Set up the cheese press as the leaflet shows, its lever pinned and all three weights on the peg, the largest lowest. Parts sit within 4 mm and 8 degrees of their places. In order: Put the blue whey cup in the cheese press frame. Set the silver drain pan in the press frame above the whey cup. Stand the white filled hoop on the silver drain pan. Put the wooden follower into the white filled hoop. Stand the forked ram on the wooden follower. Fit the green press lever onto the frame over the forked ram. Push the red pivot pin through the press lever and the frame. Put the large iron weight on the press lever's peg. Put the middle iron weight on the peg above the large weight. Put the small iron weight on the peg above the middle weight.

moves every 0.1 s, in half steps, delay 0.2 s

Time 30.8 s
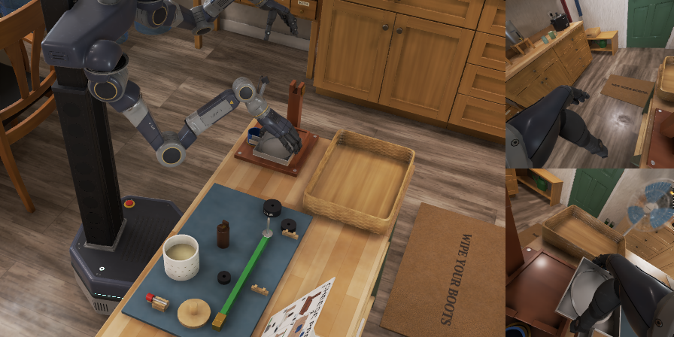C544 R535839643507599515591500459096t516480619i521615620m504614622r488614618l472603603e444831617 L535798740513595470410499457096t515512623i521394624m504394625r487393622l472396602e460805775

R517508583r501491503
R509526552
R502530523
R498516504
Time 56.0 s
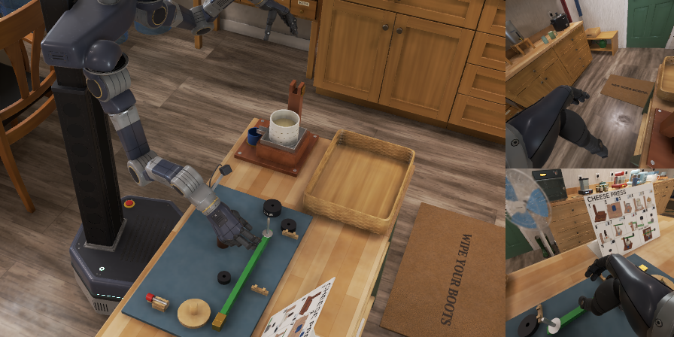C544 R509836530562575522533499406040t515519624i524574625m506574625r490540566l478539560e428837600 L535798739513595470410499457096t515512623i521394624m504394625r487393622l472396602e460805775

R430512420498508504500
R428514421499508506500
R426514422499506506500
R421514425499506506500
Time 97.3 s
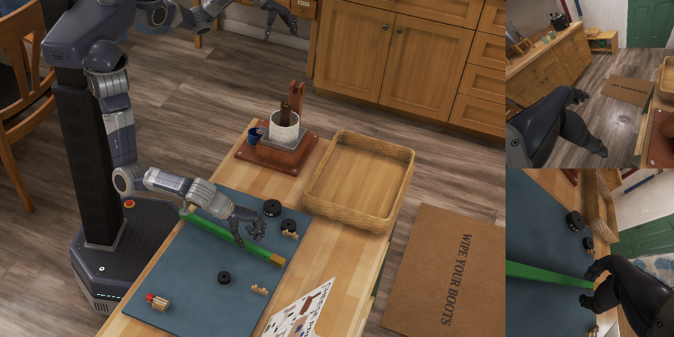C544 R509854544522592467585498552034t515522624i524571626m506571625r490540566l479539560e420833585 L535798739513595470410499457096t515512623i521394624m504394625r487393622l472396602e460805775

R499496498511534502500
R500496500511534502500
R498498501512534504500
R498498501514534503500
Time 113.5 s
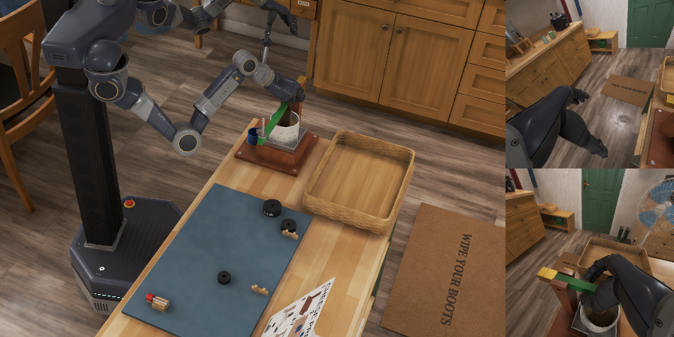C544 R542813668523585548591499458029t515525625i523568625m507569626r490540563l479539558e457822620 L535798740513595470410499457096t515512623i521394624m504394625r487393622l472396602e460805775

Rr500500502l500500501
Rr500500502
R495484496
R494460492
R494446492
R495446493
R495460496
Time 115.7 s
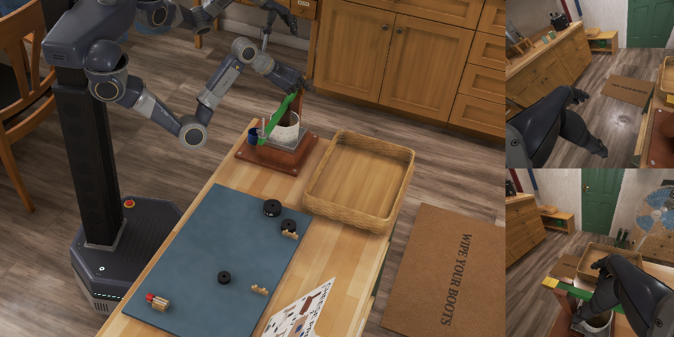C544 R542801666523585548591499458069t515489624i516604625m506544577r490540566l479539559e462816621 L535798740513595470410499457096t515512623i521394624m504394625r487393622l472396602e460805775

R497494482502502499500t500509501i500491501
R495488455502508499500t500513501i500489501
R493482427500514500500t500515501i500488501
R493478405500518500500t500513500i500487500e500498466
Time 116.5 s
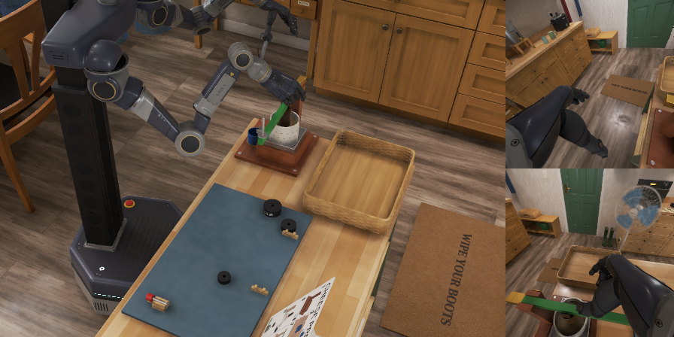C544 R541796643531584545583499444038t515511624i515583625m506544574r490540566l479539559e461817613 L535798740513595470410499457096t515512623i521394624m504394625r487393622l472396602e460805775

R481474396500522500500t499500500m501500500
R477474397500522500500t500502500i500496500
R473474397500522500500t500504500m500500501
R471474398500522500500i500496500m499500500
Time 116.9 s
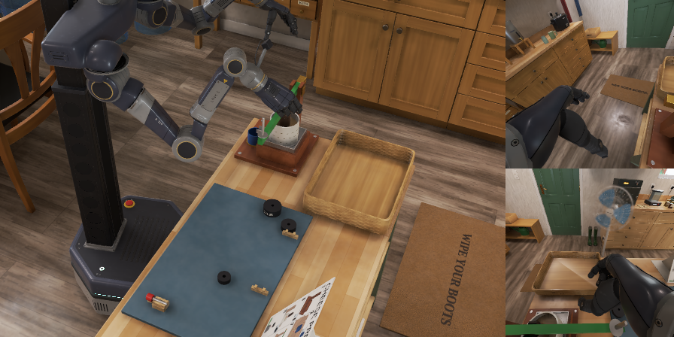C544 R538790620538584540573499431029t515516624i515576625m506544574r490540566l479539559e461816607 L535798740513595470410499457096t515512623i521394624m504394625r487393622l472396602e460805775

R468484401500520500500t501512498i501489498m500500497r500501498l500500498e489496459
R462504403500520500500t500502500i500498500m500500499r500501500l501500500e475510461
R457522406500522500500t500498500i499503500m500500501r500500501l500500501e465526471
R454534410502522499500i499506501
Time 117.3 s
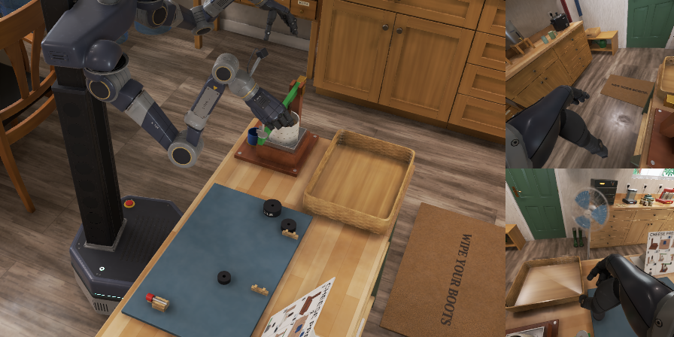C544 R531786598544583533561499421016t515525624i516568624m506544572r490540565l479539558e460814599 L535798740513595470410499457096t515512623i521394624m504394625r487393622l472396602e460805775

R451542412502520499500
R451544412500520500500
R452542414500522500500
R449542416500522500500
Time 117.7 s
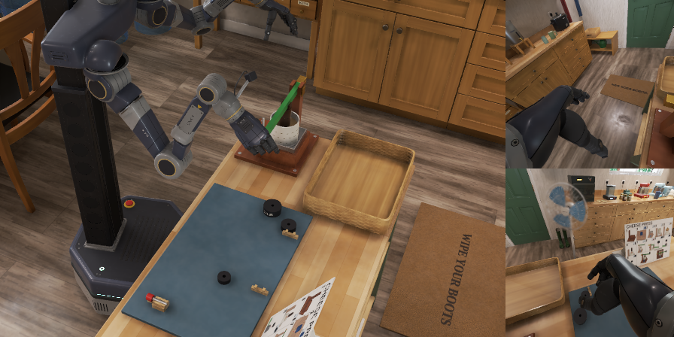C544 R521795578550583526547500412023t515520624i515573625m506544574r490540566l478539560e450821594 L535798740513595470410499457096t515512623i521394624m504394625r487393622l472396602e459805775

R446542418499522498500
R440542420499520498500
R436542422500520500500
R436542425500522500500
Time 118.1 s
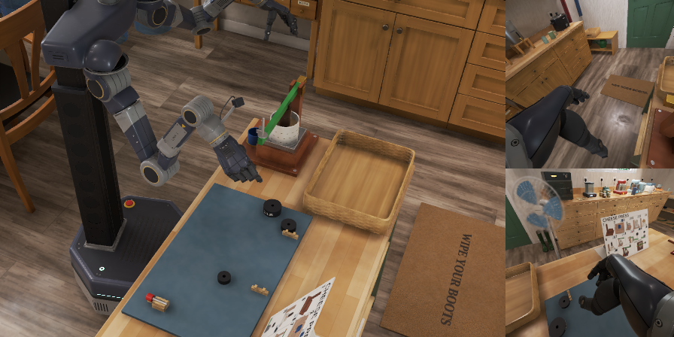C544 R510804559554582518532499405023t515520624i515573625m506544574r490540566l478539560e440829593 L535798739513595470410499457096t515512623i521394624m504394625r487393622l472396602e460805775

R434542426500522500500
R433542427500522500500
R431542429500522500500
R429542433499522498500
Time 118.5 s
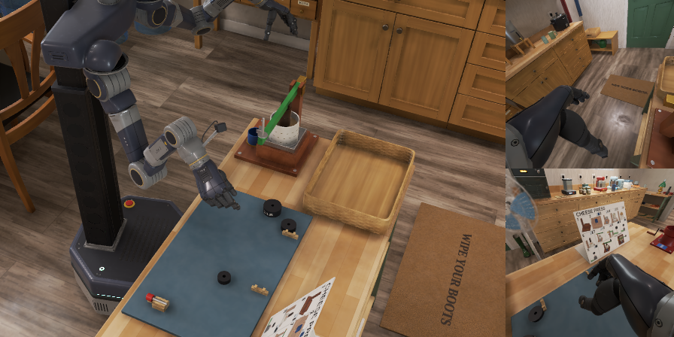C544 R496813542556582509517500401023t515520624i515573625m506544574r490540566l478539560e430834595 L535798739513595470410499457096t515512623i521394624m504394625r487393622l472396602e460805775

R424542436499522498500
R422542440500522500500
R418542442500522500500
R420544444499524498500
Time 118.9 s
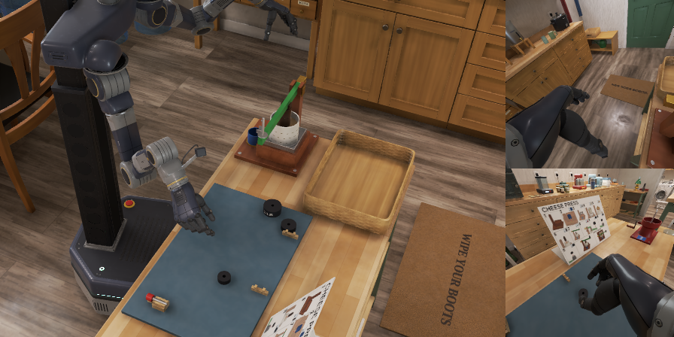C544 R480823527557582500500500400023t515520624i515573625m506544574r490540566l478539560e422838599 L535798739513595470410499457096t515512623i521394624m504394625r487393622l472396602e460805775

R418544445499524498500
R417544448500522500500
R415544452500522500500
R413544456500524500500
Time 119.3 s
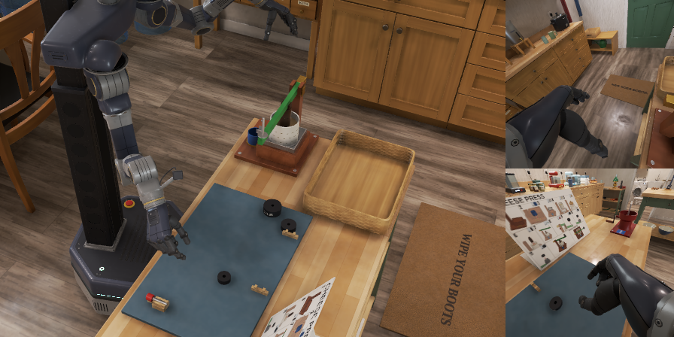C544 R462833514557581490483500401023t515520624i515573625m506544574r490540566l478539560e416840603 L535798739513595470410499457096t515512623i521394624m504394625r487393622l472396602e460805775

R411544460499524498500
R412544461499524498500
R429544469500520500500
R461544476500512500500
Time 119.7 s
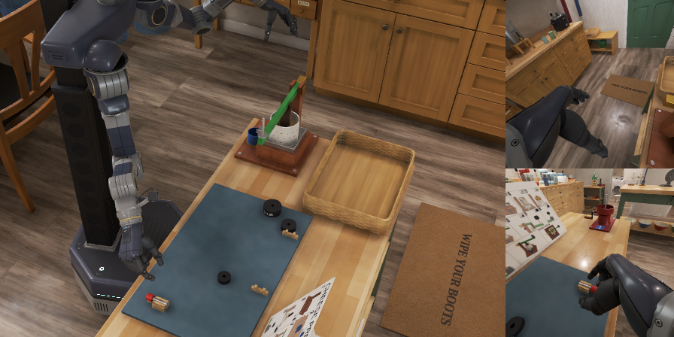C544 R443843505555581480466500406023t515520624i515573625m506544574r490540566l478539560e413841606 L535798739513595470410499457096t515512623i521394624m504394625r487393622l472396602e460805775

R484536484500506500500
hold
R497502499
hold
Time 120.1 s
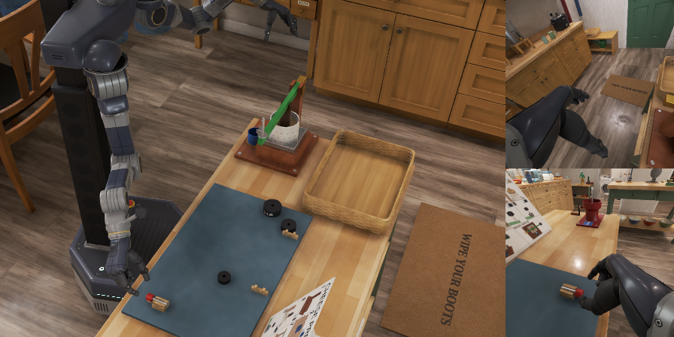C544 R436851500554581476459500409023t515520624i515573625m506544574r490540566l478539560e411842608 L535798739513595470410499457096t515512623i521394624m504394625r487393622l472396602e460805775

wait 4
R499500503
hold
hold
hold
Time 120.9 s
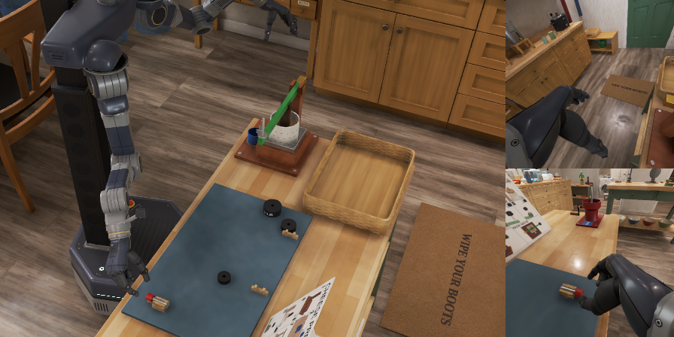C544 R436851500553581476459500409023t515520624i515573625m506544574r490540566l478539560e411842608 L535798739513595470410499457096t515512623i521394624m504394625r487393622l472396602e460805775

R506514498
R513530498
R516534499
R513532498
R510530498
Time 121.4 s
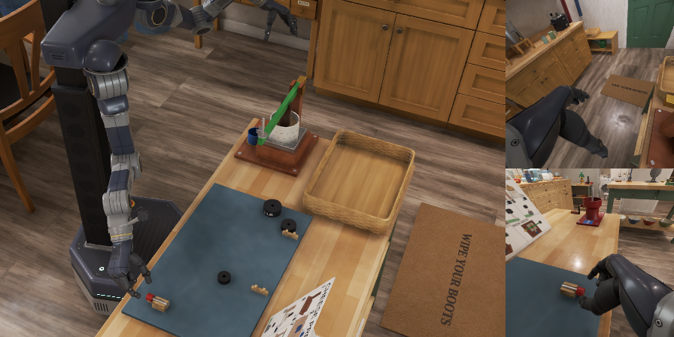C544 R437854500553581476459500409023t515520624i515573625m506544574r490540566l478539560e411842609 L535798739513595470410499457096t515512623i521394624m504394625r487393622l472396602e460805775

R509524496
R505514497
hold
R498500501
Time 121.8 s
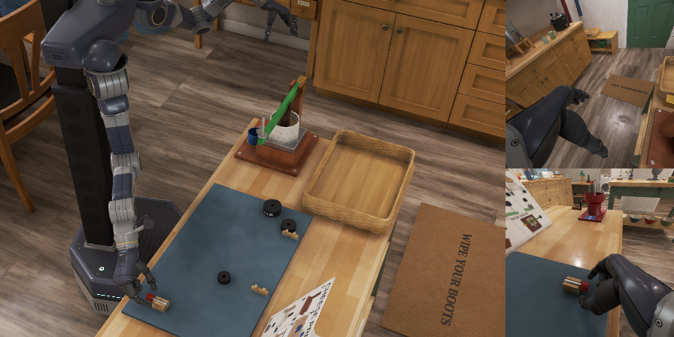C544 R440861499553581476459500409023t515520624i515573625m506544574r490540566l478539560e411842610 L535798739513595470410499457096t515512623i521394624m504394625r487393622l472396602e460805775

hold
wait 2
Rt500505500i500495500
hold
Rt500505500i500495500
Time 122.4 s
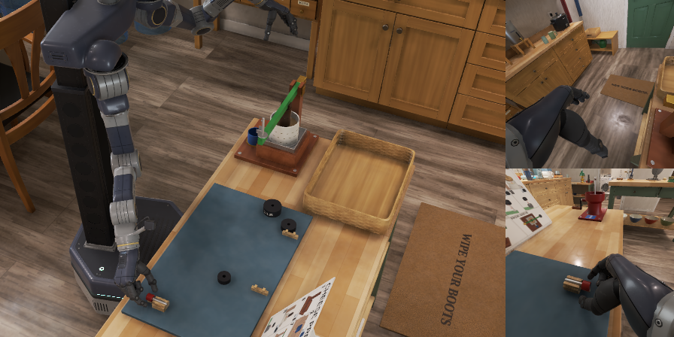C544 R441862499553581476459500409023t515520624i515573625m506544574r490540566l478539560e411842610 L535798739513595470410499457096t515512623i521394624m504394625r487393622l472396602e460805775

Rt500504500i500495500
Rt500503500i500495500
Rt500503500i500495500
Rt500503500i500494500
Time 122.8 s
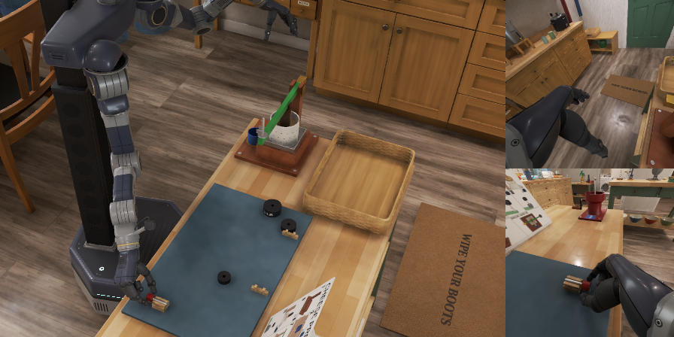C544 R441862499553581476459500409013t515527624i515566626m506544574r490540566l478539560e411842610 L535798739513595470410499457096t515512623i521394624m504394625r487393622l472396602e460805775

Rt499504500i500494500
Rt500504500i500499499
Rt500501500i500500499
Rt500503499i501493498m500500499r500500499l500500499
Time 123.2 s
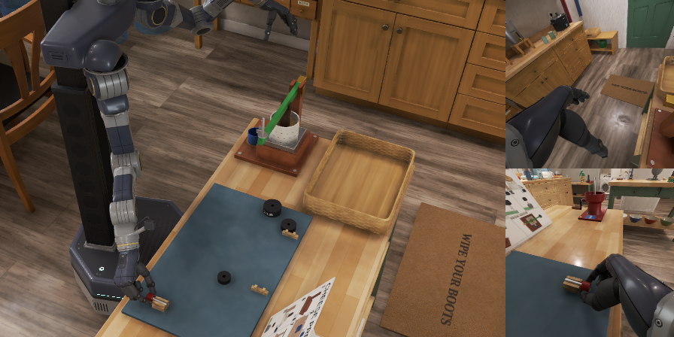C544 R440861499553581476458500409008t515530624i515562626m506544574r490540566l478539560e411842610 L535798739513595470410499457096t515512623i521394624m504394625r487393622l472396602e460805774

Rt501507498i502488497m500500497r500500497l501500497
Ri502488497
Rt501507498m500500497r500500497l501501497
R498496501m500500497r500500497l501500498
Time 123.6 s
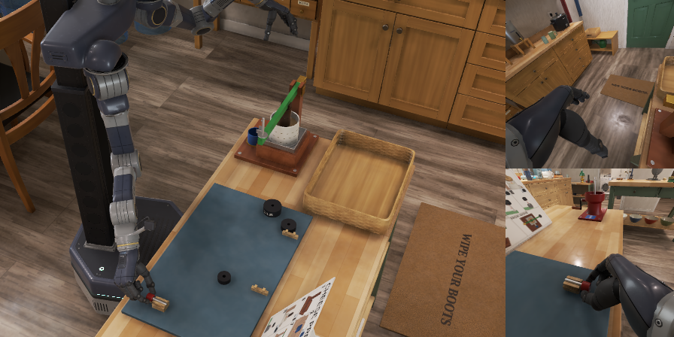C544 R440862499553581476458500409007t515531624i516561626m506544572r490540564l479539557e411842610 L535797739513595470410499457096t515512623i521394624m504394625r487393622l472396602e460805774

R498494501m500500497l500500498
R498480501m500500497r500500497l500500498
R498458501e499500488
R498446501m500500497r500500497l500501498
R497448499
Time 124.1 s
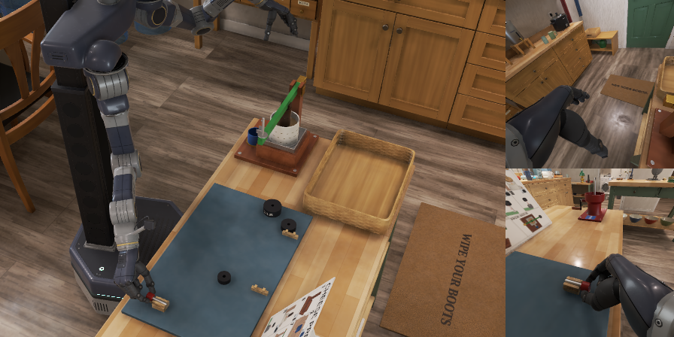C544 R440860499553581476459500409007t515530624i516560625m506544568r491540561l479540555e411842610 L535798739513595470410499457096t515512623i521394624m504394625r487393622l472396602e460805774

R500460500t501509498i501492498m500500497r499501498l500501498
R498482501
Rm500501498
Ri501491497m500501498r500501499l500501499
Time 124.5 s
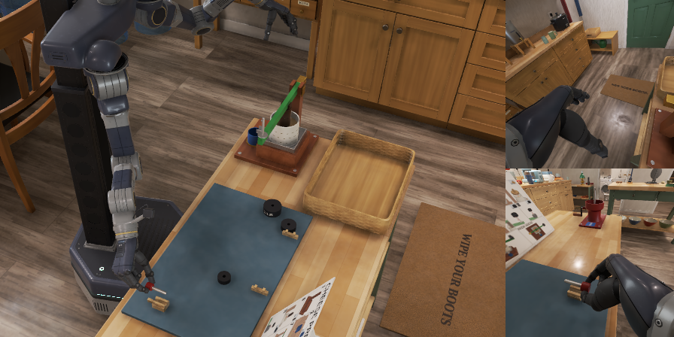C544 R441849499553581476459500409007t515530624i516560625m506544565r490540558l479541552e412842606 L535798739513595470410499457096t515512623i521394624m504394625r487393622l472396602e460805775

hold
hold
R521486512502500499500t501508498r500502499
R547472526503500498500
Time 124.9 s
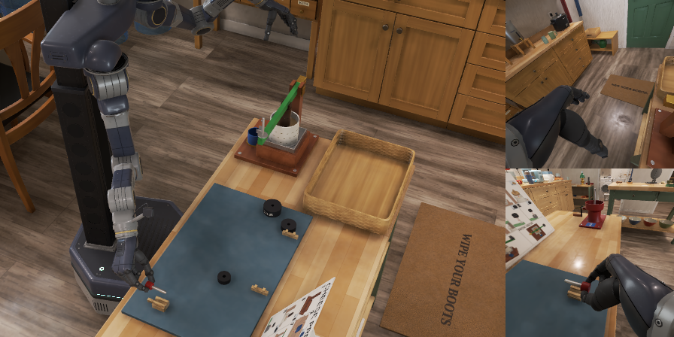C544 R441849499553581476459500409008t515530624i516560626m506545563r490541556l478542551e412842606 L535798739513595470410499457096t515512623i521394624m504394625r487393622l472396602e460805775

R567460536505500497500
R577454544507500495500
R582450548508500497500
R582450548508500497500
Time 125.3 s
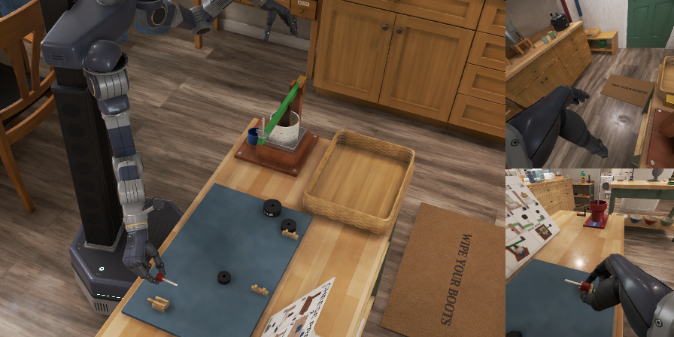C544 R450844504555581478459503409008t515530624i516560626m507545563r490543556l478542551e413841605 L535798739513595470410499457096t515512623i521394624m504394625r487393622l472396602e460805775

R580452552508500497500
R576454557508498497500
R573454564507498495500
R570456566507500495500
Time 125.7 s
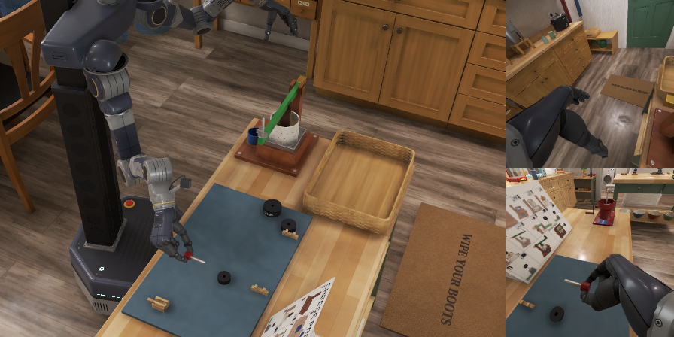C544 R468833515556581482458509410008t515530624i516560626m507545563r490543556l478542551e420839602 L535798739513595470410499457096t515512623i521394624m504394625r487393622l472396602e460805775

R568456567506500498500
R570456569506498498500
R568456570508498497500e545478488
R563456573508500497500e548476491
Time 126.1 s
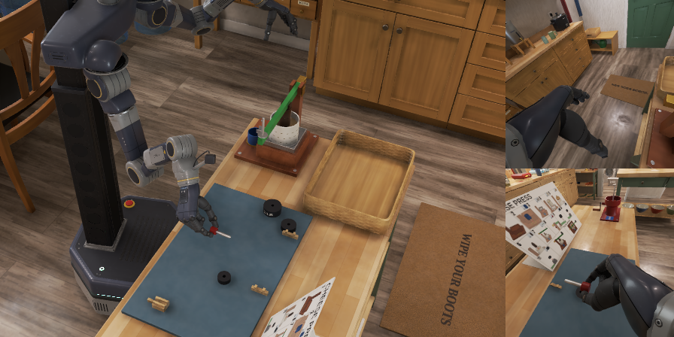C544 R485823529558580485459514410008t515530624i516560626m507545563r490543556l478542551e428837600 L535798739513595470410499457096t515512623i521394624m504394625r487393622l472396602e460805775

R558458577507500495500e550476499
R554458582507498495500e551474506
R551458584506498498500
R548458583506498498500
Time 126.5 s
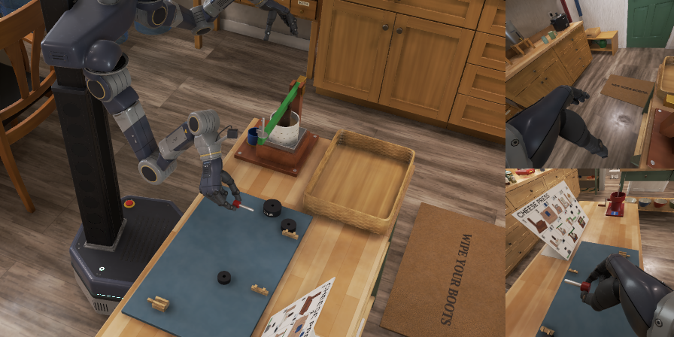C544 R499814546560579489459519411008t515530624i516560625m507545563r490543556l478542551e439832598 L535798739513595470410499457096t515512623i521394624m504394625r487393622l472396602e460805775

R550460582507500495500e558468538
R549458585507500495500e564464575
R544458588506498498500e561460601
R541460591506498498500e549456605
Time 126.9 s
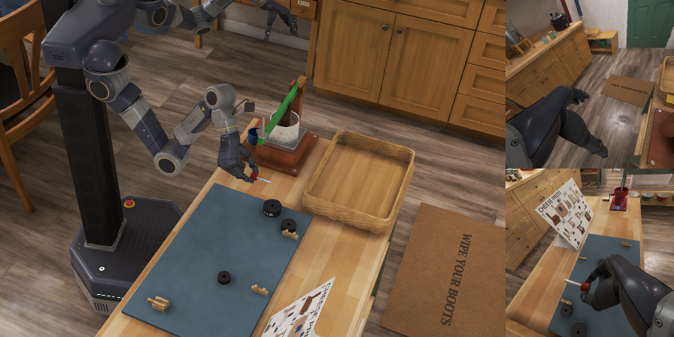C544 R511805564562578493460524412008t515530624i516560625m507545563r490543556l478542551e450825603 L535798739513595470410499457096t515512623i521394624m504394625r487393622l472396602e460805775

R534460591506500498500e538454600
R529458592505500497500e527452595
R529458592505500497500e518450590
R528458593505500497500e513448581
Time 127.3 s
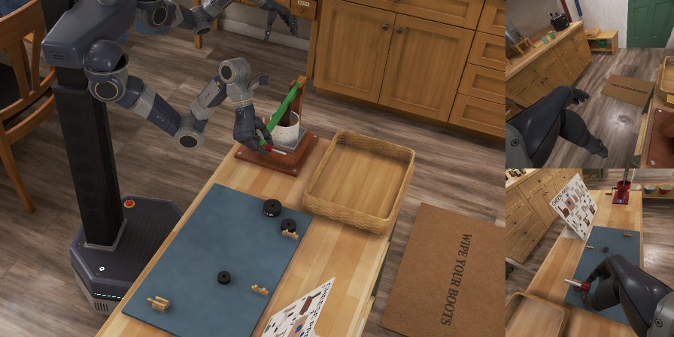C544 R521796584564577497461529413008t515530624i516560625m507545563r490543556l478542551e462816625 L535798740513595470410499457096t515512623i521394624m504394625r487393622l472396602e460805775

R525464595505500497500e502454577
R521474597507500495500e489456583
R516488601508500497500e475460590
R509502604506500498500e462466592
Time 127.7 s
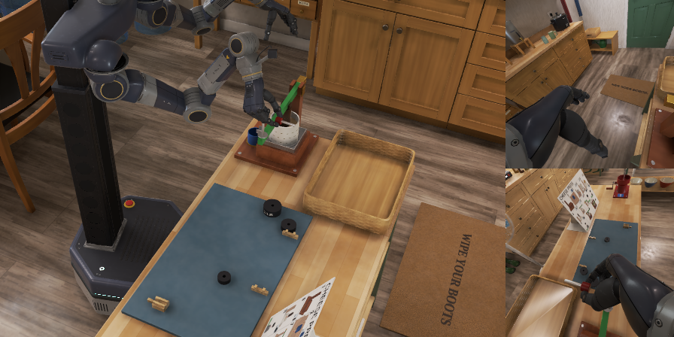C544 R528787606565576500462533414008t515530624i516560625m507545563r490543556l478542551e464805644 L535798740513595470410499457096t515512623i521394624m504394625r487393622l472396602e460805775

R499514603505498497500t501509498i501492498e447476588
R490524602507498495500e438482582
R486528600507500495500e435480574
R486530600505500497500e435478564
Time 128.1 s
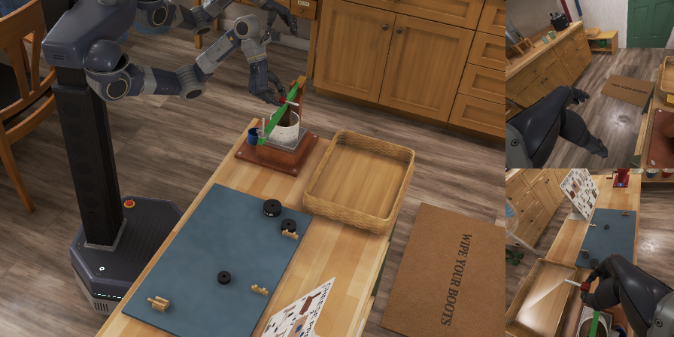C544 R531788629567574504463538415008t515530624i516560626m507545563r490543556l478542551e456798664 L535798740513595470410499457096t515512623i521394624m504394625r487393622l472396602e460805775

R486528600506500498500e446486545
R485530601506500498500e459498526
R486530600506500498500e467502518
R486530600506500498500e470500516
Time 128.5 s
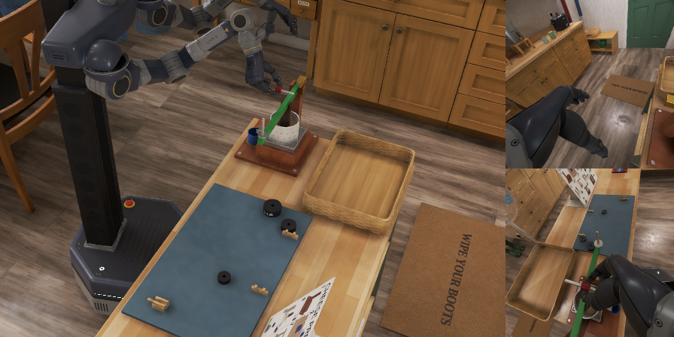C544 R528794652569572507464542417008t515530624i515560626m507545563r490543556l478542551e442794678 L535798740513595470410499457096t515512623i521394624m504394625r487393622l472396602e460805775

R485530601508500497500e474496515
R485532598508498497500e478494513
R484546586505498497500e477504509
R486558568503500498500
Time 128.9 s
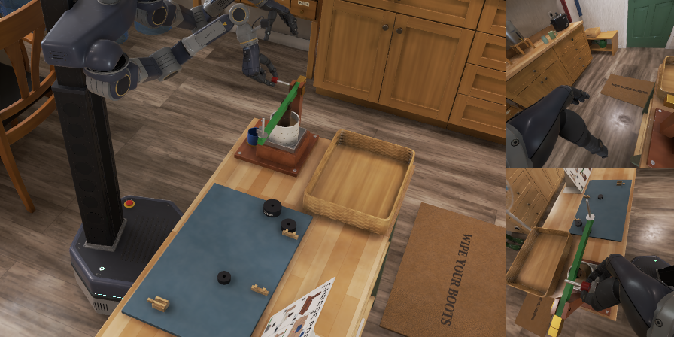C544 R526801675570571510464547419008t515530624i515560626m507545563r490543556l478542551e435794682 L535798740513595470410499457096t515512623i521394624m504394625r487393622l472396602e460805775

R503550537504500499500
R525532507
R521514495
R505502497
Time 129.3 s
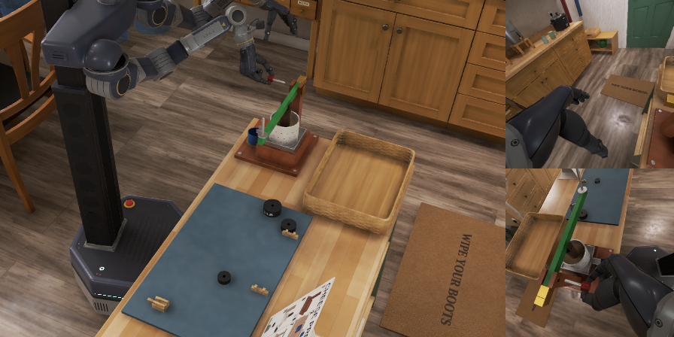C544 R525812690571569512465549420008t515530624i515560626m507545563r490543556l478542551e432796683 L535798740513595470410499457096t515512623i521394624m504394625r487393622l472396602e460805775

hold
hold
hold
hold
